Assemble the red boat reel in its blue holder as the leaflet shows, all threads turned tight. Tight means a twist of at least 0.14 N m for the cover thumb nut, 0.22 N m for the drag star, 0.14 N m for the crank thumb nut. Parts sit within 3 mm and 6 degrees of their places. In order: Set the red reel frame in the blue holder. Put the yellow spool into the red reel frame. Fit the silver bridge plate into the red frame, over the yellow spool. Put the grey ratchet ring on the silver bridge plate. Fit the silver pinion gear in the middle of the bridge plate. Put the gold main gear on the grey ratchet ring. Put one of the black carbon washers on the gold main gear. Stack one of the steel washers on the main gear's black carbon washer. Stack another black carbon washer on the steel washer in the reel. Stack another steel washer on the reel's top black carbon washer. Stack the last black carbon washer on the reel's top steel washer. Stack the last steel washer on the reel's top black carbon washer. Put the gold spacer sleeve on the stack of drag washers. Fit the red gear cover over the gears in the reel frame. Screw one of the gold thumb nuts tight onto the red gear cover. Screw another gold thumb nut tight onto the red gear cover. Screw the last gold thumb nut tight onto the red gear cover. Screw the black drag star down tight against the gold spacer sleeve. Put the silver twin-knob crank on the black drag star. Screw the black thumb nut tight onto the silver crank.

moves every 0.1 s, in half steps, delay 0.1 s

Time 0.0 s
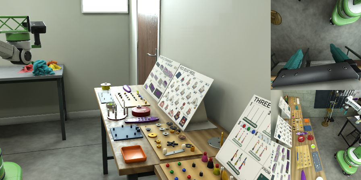C516 R339555511500600500464500593094e297517583

hold
B502497500
B507490500
B514480500
B520471500
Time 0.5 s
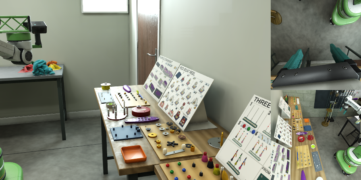C516 R344555508500600500464500593094e302517580

B526463501
B530456501
B534451500
B536448500
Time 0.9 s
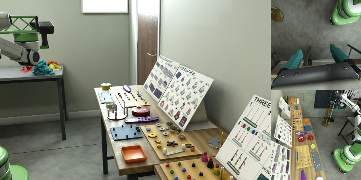C516 R363555495500600500464500593094e320517567

B537447501
B536449501
B534452500
B530456500
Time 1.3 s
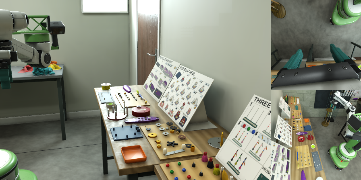C516 R383555482500600500464500593094e338517556

B525463501
B520472501
B513482500
B506492500
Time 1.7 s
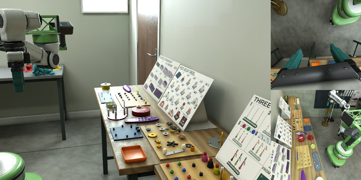C516 R398555473500600500464500593094e354517545

hold
hold
hold
R503484508500500500460
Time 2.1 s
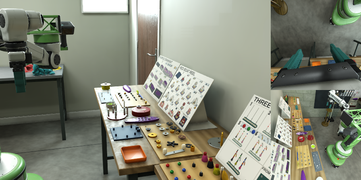C516 R399555472500600500464500593094e356517543

R509470519500500500460
R526476548500500500460
R543494577500502500500e460476520
R552510597500502500460e454476523
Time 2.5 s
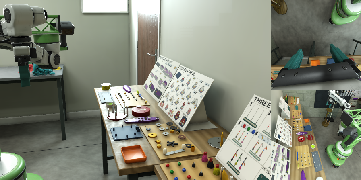C516 R404551481500600500464500593082e352514546

R557520604501502499460e458486519
R559530608501502499460e466510504
R559534608501502499464
R560536606503502500500e488518495
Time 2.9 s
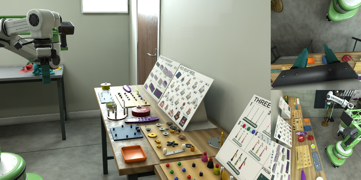C516 R415557503500600499466501594046e344513549

R558536605503502500500e498526487
R560540606501502499500
R558542605501502499500
R558542605e526514486
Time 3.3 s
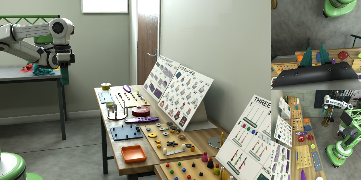C516 R427565524500600499467501594028e345517547

R557544604503502500500e534530477
R557544604e543528477
R558544602500502500500e552514482
R557546601500502500500e557502488
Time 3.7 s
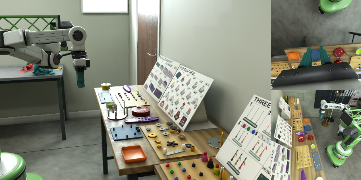C516 R439574546500600500468500595028e354521543

R556546602501502499500e566500490
R556546602501502499500e573502491
R557548601e583506492
R555550599501502499500e590508496
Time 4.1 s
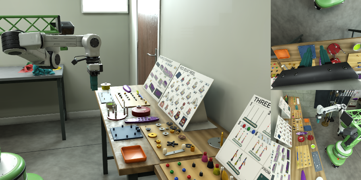C516 R451584567500600500470500595028e369521541

R554550598
R554552598500502500500
R554554598500502500500
R552556597
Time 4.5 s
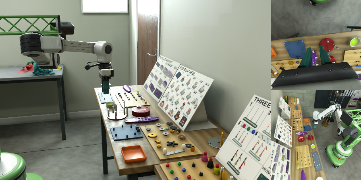C516 R462595587499600500471500596028e391524542

R549558588501502499500e600526521
R540552572
R528542550
R515528528
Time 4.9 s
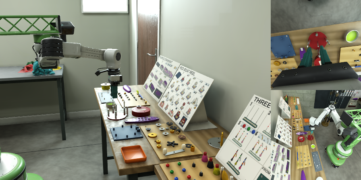C516 R471606603500600500472500596028e408530546

R508518512
hold
hold
hold
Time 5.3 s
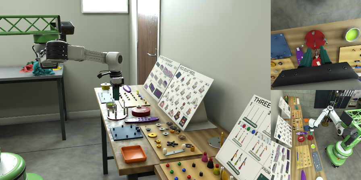C516 R472608604500600500472500596028e410532546

hold
R500500500
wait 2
R500518497
R500536497
R501548496
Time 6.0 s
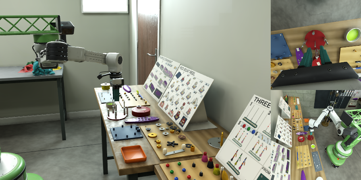C516 R472612604500600500472500596028e411534546

R501550496e507526498
R500552497
R499550499
R500540500
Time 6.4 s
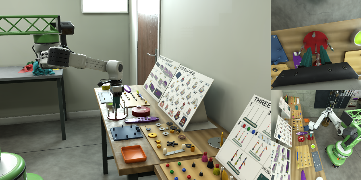C516 R472623603500600500472500596028e412540545

R500528500
R500514500
hold
hold
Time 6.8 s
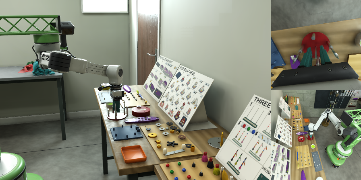C516 R472626603500600500472500596028e413543545

hold
hold
R500498500500500500472
hold
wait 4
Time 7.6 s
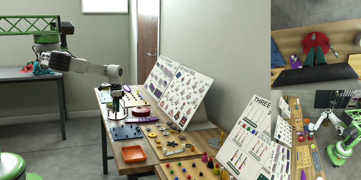C516 R472626603500600500472500596006e413543545

hold
hold
R500488500
R500466500
R500438500
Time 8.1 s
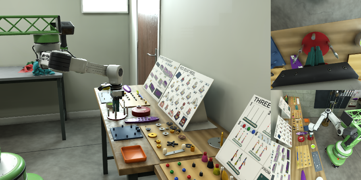C516 R472625603500600500472500596005e412542545

R499416499e486442503
R504416484e479442502
R511430458e470456497
R519456428e466482490
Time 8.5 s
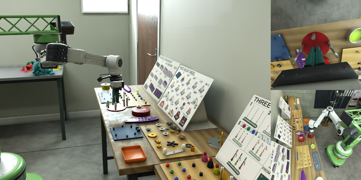C516 R472609601500600500472500596005e408531545

R523476404e464498486
R526496391500502500500e467508486
R529508388e474516487
R529518388e481522488
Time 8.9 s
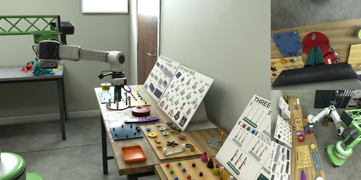C516 R477606581500600501473499596005e401533542

R528524390e490526491
R525530393e495528493
R525534398e504532496
R520536416e506530497
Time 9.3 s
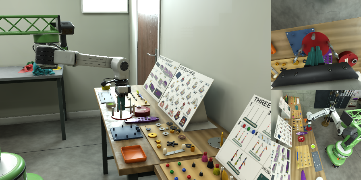C516 R482610561500600501473499596005e400537541

R514534440
R510528466
R506520484
R503510497
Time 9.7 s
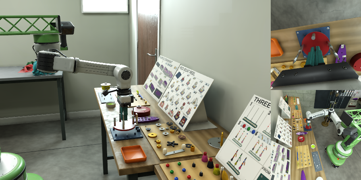C516 R486618548500600501473499596005e402543541

R500504500
hold
hold
hold
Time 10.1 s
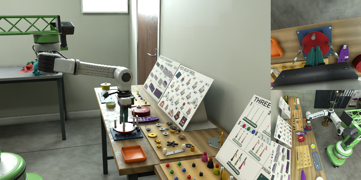C516 R486619547500600500473500596005e402544541

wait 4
R500500500500502500500
R500502500
R500506500
R500508500
R500510500
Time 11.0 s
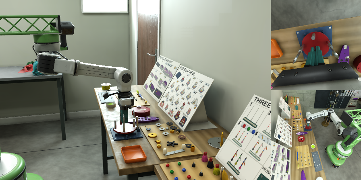C516 R486621547500600500474500597005e402545541

R500510500
R499508501
R499508501
R500510500
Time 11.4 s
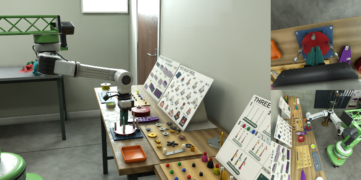C516 R486623547500600500474500597005e402546540

R500508500
hold
hold
R499500499500500500527
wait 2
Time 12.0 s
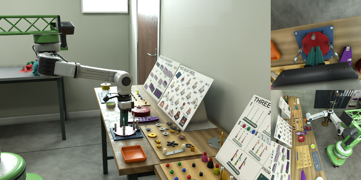C516 R486624547500600500474500597005e402547540

hold
hold
hold
hold
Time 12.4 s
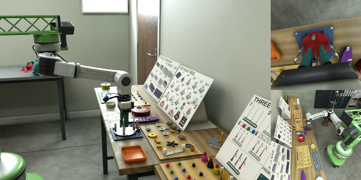C516 R486624547500600500474500597032e402547540

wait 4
R500498500
R500484500
R500460500e499474501
R499434501e494454503
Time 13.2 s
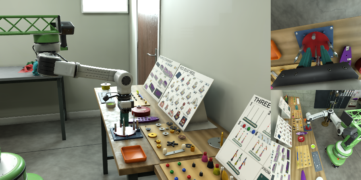C516 R486621547500600500474500597032e402545540

R499414501
R498414514
R493428537
R485448567e492460506
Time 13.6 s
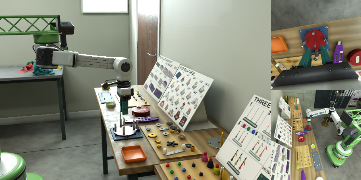C516 R485604551500600500474500597032e400535541

R479464594500498500500e496462507
R475476613e505468510
R476482619e508474510
R473490619e516478512
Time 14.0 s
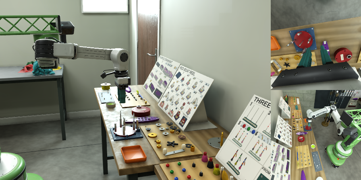C516 R481599572500600499473501596032e400528543

R473492619501498501500e525480514
R474496620e535484518
R474498620e542486522
R474500620e546484526
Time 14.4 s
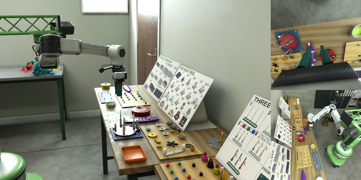C516 R475598597500600500472500596032e407524547

R473500619e554488530
R471502620e564514528
R473504619500498500500e571530529
R474506620e577518543
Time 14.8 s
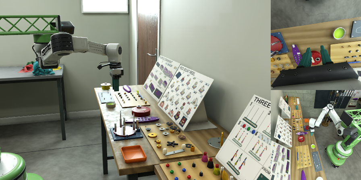C516 R469598622500600499472501596032e420526553

R474506620e579498559
R474506620501498501500e578494566
R474506617e577498573
R473508619e577502581
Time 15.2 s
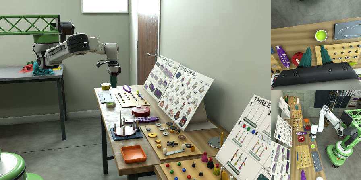C516 R464600647500600499471501596032e436525567

R473508619e575500593
R473510619e570502599
R474510617501498499500e563504603
R474510617e557508609
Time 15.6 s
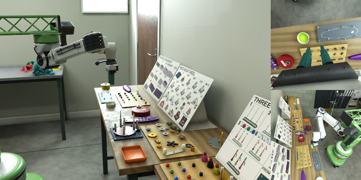C516 R458602671500600499470501596032e451525588

R474510620e550510614
R474512620e542512617
R474514617500498500500e534514620
R474512617e525514618
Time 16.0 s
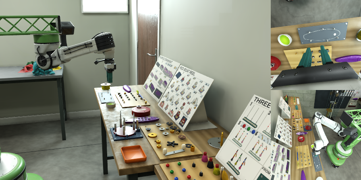C516 R453604696500600499470501595032e460528613

R474514617e517518618
R474516617e508522619
R474516617503498500500e501526617
R474518617e492524615
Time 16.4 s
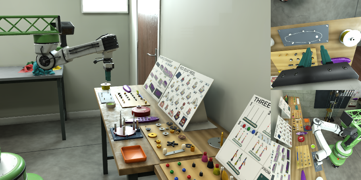C516 R448608721500600499469501595032e462532638

R474520617e485526614
R473522616e477528614
R474524614500498500500e470530610
R479526597e469530593
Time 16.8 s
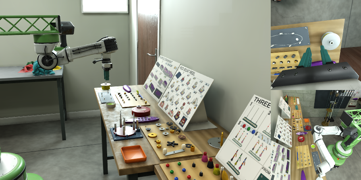C516 R442612745500600499468501595032e457538662

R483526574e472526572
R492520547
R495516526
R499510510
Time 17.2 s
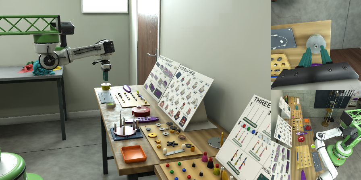C516 R439617756500600499468501595032e453542673

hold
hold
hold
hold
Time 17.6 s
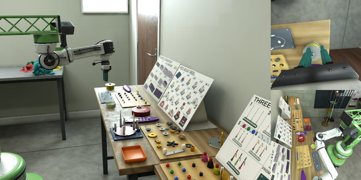C516 R439618757500600500468500595032e453543673

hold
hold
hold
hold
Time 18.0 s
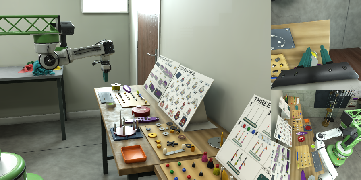C516 R439618756500600500468500595032e453543673

hold
R521498495500498500500
R545498490500496500500
R567500486500496500500
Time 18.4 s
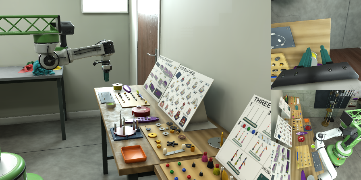C516 R444617755500600500466500594032e454543672

R573500485500494500500
R567500486e509502478
R550498489501496499500e506500487
R534498493e504500493
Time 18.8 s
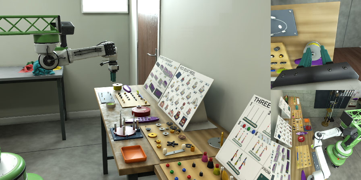C516 R457617753500600500463500593032e456544668

R520500496e501498496
hold
R501498499
hold
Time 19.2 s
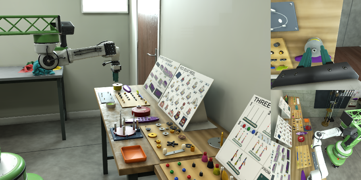C516 R460618752500600500463500593032e456544667

hold
hold
R510498498
R520498496
R521500495
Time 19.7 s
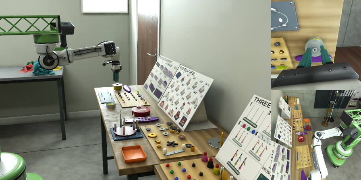C516 R462617752500600500463500593032e456544667

R514500497
hold
hold
hold
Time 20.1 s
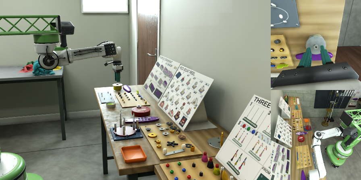C516 R464617751500600500463500593032e456545667

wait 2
R500516500
R500532500
R499536499
R497526500
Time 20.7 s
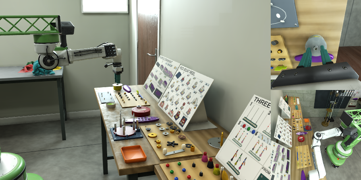C516 R464622751500600500463500593032e456547667

hold
R500504500
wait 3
R500500500500500500468
hold
hold
